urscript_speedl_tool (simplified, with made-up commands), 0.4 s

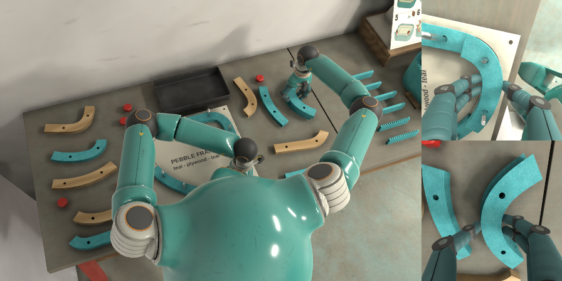R 370 1288 970, 0 100 0, 95 0 32, 32, tips 0 -25 146, 12 24 146, -12 25 147. L 140 1268 586, 0 100 -1, 46 -1 -89, 30, tips 0 24 145, 12 -23 147, -12 -24 146. Base. Camera 1325, 3 86 51, 100 -4 0

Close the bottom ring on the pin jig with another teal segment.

right: speedl(in_tool([0.000, 0.000, 0.000, 0.00, 0.00, 0.00]), a=5)
right: rq_move(223)
right: set_thumb([0.000, 0.016, -0.006])
right: set_index([0.000, -0.013, -0.004])
right: set_middle([0.000, -0.013, -0.004])
left: speedl(in_tool([0.000, 0.001, 0.045, 0.00, 0.00, 0.00]), a=5)
left: rq_move(224)
left: set_thumb([0.000, 0.000, 0.000])
left: set_index([0.000, 0.000, 0.000])
left: set_middle([0.000, 0.000, 0.000])
set_base([0.000, 0.000, 0.000])
